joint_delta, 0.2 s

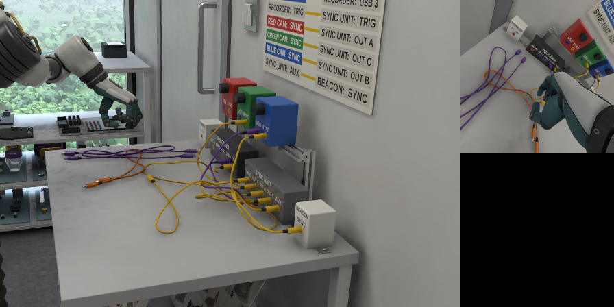R joints -37 50 127 1 -80 86, 266 -441 107, -6 -3 -100, 59 -80 -1, 7, tips 18 31 106, 18 63 108, 6 44 74, -10 40 66, -21 39 59. Torso joints 440. Base. Camera -856 -1208 494, 88 36 -31, 39 -92 3

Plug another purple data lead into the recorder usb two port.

R491506506566586345501t500501500i500500500m500500500r500500499l500500500 B500500500
